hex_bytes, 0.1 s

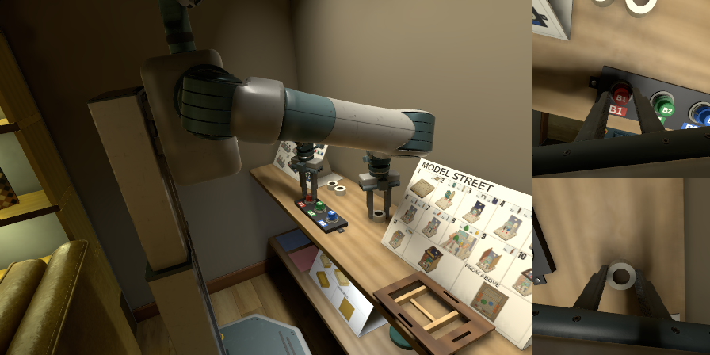R 330 629 938, 0 100 0, 100 0 4, 48. L 98 600 1104, 0 100 1, 70 1 -71, 41. Base. Camera 652, -6 41 91, 99 14 0

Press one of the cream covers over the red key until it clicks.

800800800800800800B6A8048017B47F67F3800AED800800800
